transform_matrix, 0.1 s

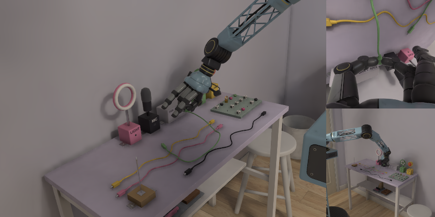R 807 -270 81, 34 42 -84, -4 90 44, 5, tips 0 -18 157, 30 94 177, 0 11 160, -30 93 177. Camera 45 647 625, 63 -66 -40, -75 -66 -9
matrix: -0.939 -0.044 0.340 0.807 0.112 0.898 0.425 -0.270 -0.324 0.437 -0.839 0.081; gripper: 0.005; thumb: 0.000 -0.018 0.157; index: 0.030 0.094 0.177; middle: 0.000 0.011 0.160; ring: -0.030 0.093 0.177

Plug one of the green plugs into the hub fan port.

matrix: -0.935 -0.018 0.353 0.819 0.140 0.899 0.415 -0.280 -0.325 0.438 -0.838 0.045; gripper: 0.000; thumb: 0.000 -0.004 0.149; index: 0.030 0.093 0.177; middle: 0.000 -0.013 0.143; ring: -0.030 0.094 0.177
